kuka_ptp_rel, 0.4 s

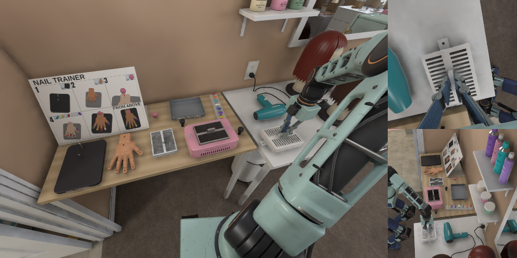R joints 52 35 20 95 -14 53 -130, 442 -318 51, 0 1 -100, -97 -23 0, 12. Torso joints 225. Base. Camera -2 131 599, 66 -3 -75, -5 -100 0

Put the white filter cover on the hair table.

PTP_REL {A1 -0.08, A2 0.24, A3 -0.12, A4 0.08, A5 -0.06, A6 -0.32, A7 0.28}
GRIP(0.4)
